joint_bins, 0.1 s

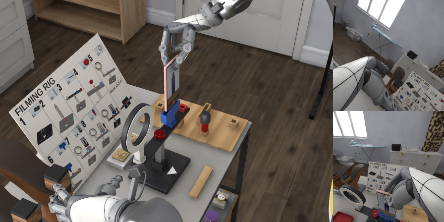R joints 128 70 -104 105 -80 45 -95, 594 -83 345, 8 54 -84, 99 -14 0, 3, tips 17 39 134, 26 59 135, 6 58 135, -11 47 60. L joints 23 84 5 104 -91 51 -97, 617 348 330, 45 -78 -43, -83 -54 12, 104, tips 9 10 133, 25 -112 135, 6 -113 135, -11 -113 131. Torso joints 526. Base. Camera 249 893 1072, 26 -71 -65, -94 -34 0

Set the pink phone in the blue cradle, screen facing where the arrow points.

127 128 128 128 129 127 127 0 127 128 128 128 128 128 128 128 128 128 128 128 128 128 128 128 128 128 128 255 128 128 128 128 128 128 128 128 128 128 128 128 128 128 128 128
